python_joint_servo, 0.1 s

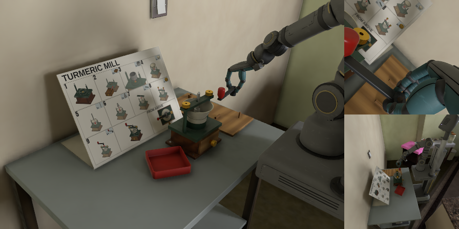R joints 17 -15 5 143 41 18 -47, 398 -24 167, 2 6 -100, 100 2 2, 12, tips 13 25 104, 18 50 105, 3 50 105. Torso joints 538. Base. Camera -87 907 640, 55 -67 -50, -76 -65 5
arm.servo_j([0.304, -0.254, 0.094, 2.502, 0.710, 0.318, -0.823])
arm.gripper.move(0.012)
arm.move_thumb(0.013, 0.025, 0.104)
arm.move_index(0.018, 0.050, 0.105)
arm.move_middle(0.003, 0.050, 0.105)
torso.move(0.538)
base.move(0.000, 0.000, 0.000)

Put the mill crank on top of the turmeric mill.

arm.servo_j([0.440, -0.399, 0.430, 2.436, 0.461, 0.435, -0.307])
arm.gripper.move(0.000)
arm.move_thumb(0.015, 0.047, 0.096)
arm.move_index(0.017, 0.037, 0.100)
arm.move_middle(0.004, 0.041, 0.101)
